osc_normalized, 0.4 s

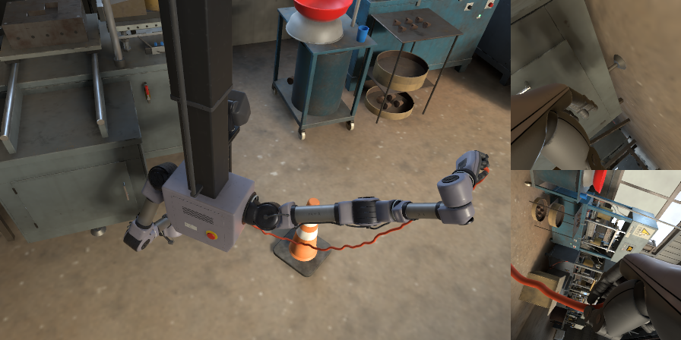R 265 -824 1152, 52 -80 -31, 85 50 15, 5, tips 20 42 121, 22 63 126, 5 61 126, -11 37 59, -27 36 55. L 33 486 257, -82 55 -15, -57 -80 19, 96, tips 15 12 123, 26 -105 124, 5 -106 125, -16 -106 122, -40 -102 103. Base. Camera -795 -486 2003, 64 25 -72, 40 -91 4

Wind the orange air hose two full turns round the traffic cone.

[-0.286, -0.140, 0.610, -0.272, -0.481, -0.237, 1.00, 0.000, 0.000, 0.000, 0.000, 0.000, 0.000, 0.000, 0.000, 0.000, 0.000, 0.000, 0.000, 0.000, 0.000, 0.000, 0.000, 0.000, 0.000, 0.000, 0.000, 0.000, -1.00, 0.000, 0.000, 0.000, 0.000, 0.000, 0.000, 0.000, 0.000, 0.000, 0.000, 0.000, 0.000, 0.000, 0.000, 0.000, 0.000, 0.000, 0.000]
